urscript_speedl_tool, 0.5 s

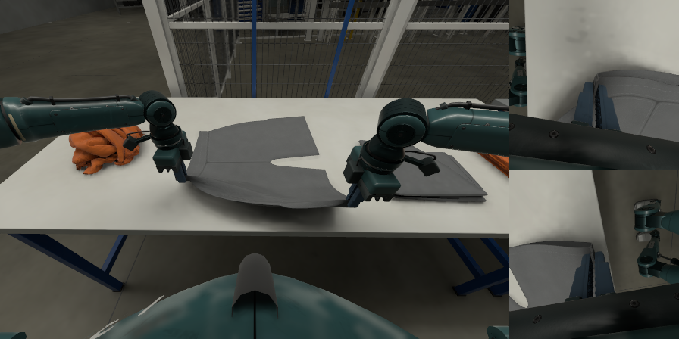R 229 376 275, -1 100 1, -1 1 -100, 5. L -205 410 382, 0 100 0, 1 0 100, 6. Base. Head 0 45. Camera 1289, 0 71 71, 100 0 0

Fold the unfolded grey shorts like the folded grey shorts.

speedl(in_tool([0.000, 0.078, -0.063, 0.00, 0.00, 0.00]), a=5) # right
rq_move(255) # right
speedl(in_tool([-0.002, -0.102, -0.023, 0.00, 0.00, 0.00]), a=5) # left
rq_move(247) # left
set_base([0.000, 0.000, 0.000])
set_head([0.00, 0.00])
